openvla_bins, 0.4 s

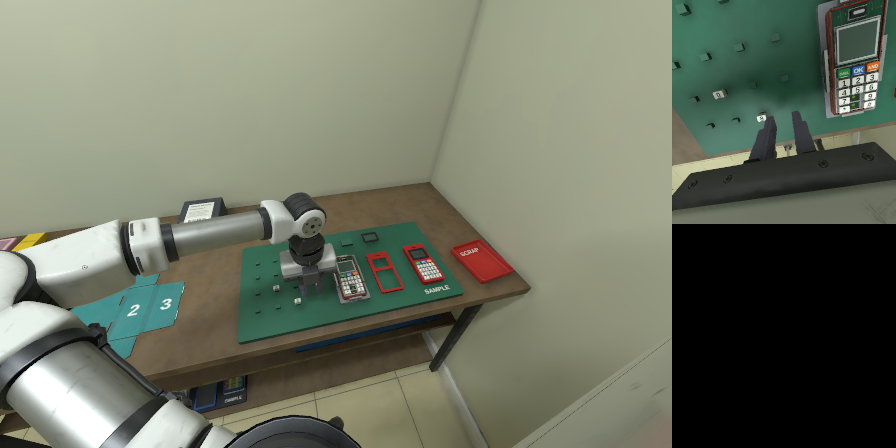R -58 153 597, 0 76 66, 97 -15 17, 23. Base. Camera 568, 0 -76 -66

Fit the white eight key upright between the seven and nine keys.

105 143 130 128 128 128 53 128 128 128
